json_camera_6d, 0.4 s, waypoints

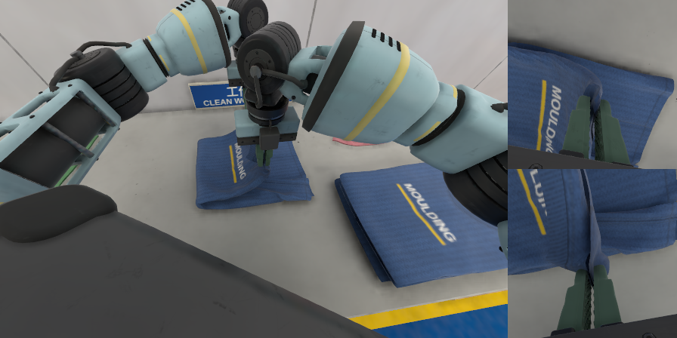R 22 -21 397, 0 62 79, 99 -10 8, 5. L -13 -196 532, 1 61 79, 99 -12 8, 7. Base. Head 22 52. Camera 1255, 0 -61 -79
{"right": {"position": [0.022, -0.021, 0.397], "rotation": [-0.131, -0.781, 0.611, 0.991, -0.105, 0.079], "gripper": 0.005}, "left": {"position": [-0.013, -0.196, 0.532], "rotation": [-0.141, -0.781, 0.608, 0.990, -0.116, 0.081], "gripper": 0.007}, "base": [0.000, 0.000, 0.000], "head": [0.384, 0.909]}

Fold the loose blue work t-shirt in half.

{"right": {"position": [0.022, -0.021, 0.397], "rotation": [-0.131, -0.780, 0.611, 0.991, -0.106, 0.078], "gripper": 0.000}, "left": {"position": [-0.014, -0.196, 0.532], "rotation": [-0.141, -0.782, 0.607, 0.990, -0.116, 0.081], "gripper": 0.007}, "base": [0.010, -0.018, 0.000], "head": [0.384, 0.909]}
